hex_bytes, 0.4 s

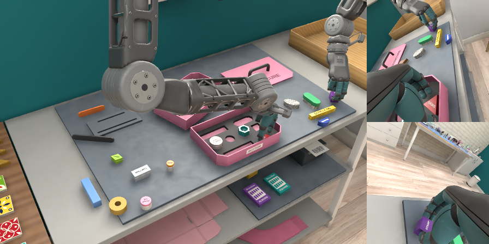R 519 758 1060, 0 100 0, -10 0 -100, 24, tips 15 28 124, 24 66 125, 6 67 125, -10 40 59. L 243 755 855, -6 100 -5, -49 -7 -87, 42, tips 16 -18 124, 24 -75 125, 7 -74 126, -10 -41 61. Base. Camera 1560, 0 64 77, 100 0 0

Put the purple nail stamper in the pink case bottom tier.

7FE7FF78A800800800E8B80080080080080080080080080080080D7ED80180671B8008008009598008008007FF80D7FF80080080080080F828800800800
